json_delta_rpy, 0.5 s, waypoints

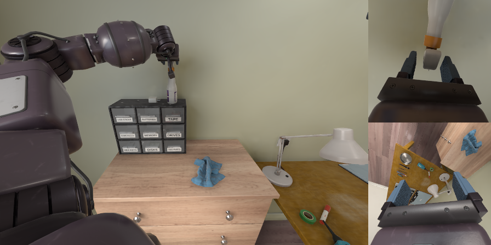R 460 14 566, 0 0 -100, 0 100 0, 94. L 553 648 515, 65 68 -34, -73 69 0, 55. Camera 130 69 497, 61 69 -40, 75 -66 0

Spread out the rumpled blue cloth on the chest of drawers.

{"right": {"position": {"x": -0.3, "y": -0.1, "z": 0.1}}, "left": {"position": {"x": -22.4, "y": -23.7, "z": 11.9}, "rotation": {"roll": -0.2, "pitch": 0.2, "yaw": 0.0}}}
